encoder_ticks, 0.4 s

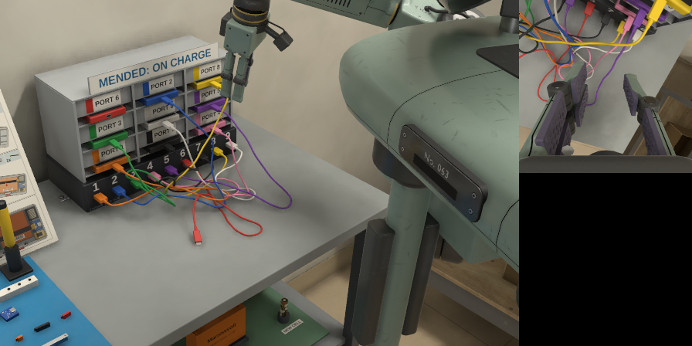R joints 41 113 -68 102 106 -97 19, 703 137 238, 25 6 -97, 73 -67 15, 40. Torso joints 616. Base. Camera -392 491 737, 80 -29 -52, -33 -94 2
2512,3334,1278,3212,3249,949,2264,40,616,0,0,2048

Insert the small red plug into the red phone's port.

2498,3258,1327,3306,3296,907,1927,40,617,0,0,2048
